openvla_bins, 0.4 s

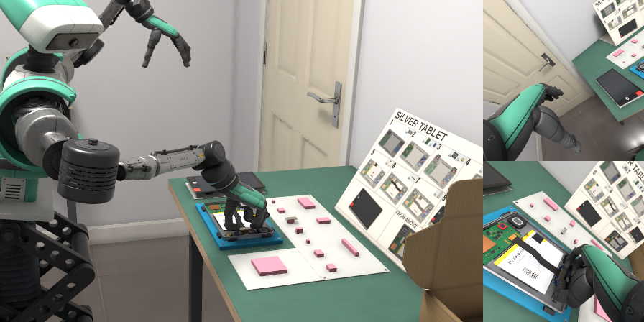R 10 161 1427, -5 94 33, 94 -6 33, 13, tips 17 27 107, 18 65 108, 7 45 64, -10 42 57, -22 42 52. L -212 -275 1744, -4 94 33, -96 7 -29, 96, tips 15 12 123, 21 -106 124, 4 -106 125, -13 -107 122, -28 -104 102. Base. Camera 1494, 3 -94 -33

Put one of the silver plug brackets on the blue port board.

128 131 129 128 128 128 0 128 128 128 128 129 129 128 128 128 128 128 128 128 128 128 128 128 128 128 128 128 255 128 128 128 128 128 128 128 128 128 128 128 128 128 128 128 128 128 128
